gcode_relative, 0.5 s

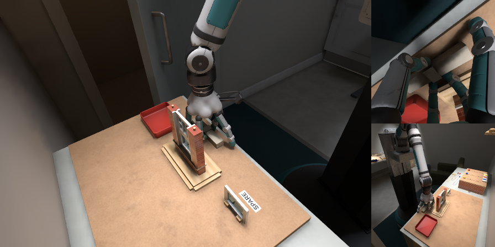R 574 -148 36, -1 2 -100, 98 21 -1, 28, tips 0 -21 146, 89 -29 145, 13 18 146, -13 19 146, -89 -29 145. Camera 747 347 551, -16 -72 -67, -94 31 -11

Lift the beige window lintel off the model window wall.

G91 G1 X0.6 Y0.5 Z1.8 A-0.3 B-0.2 C0.0 S31.1
M100 (thumb) 0.0 -11.2 5.1
M100 (middle) 4.3 9.5 4.2
M100 (ring) -4.2 9.6 4.2
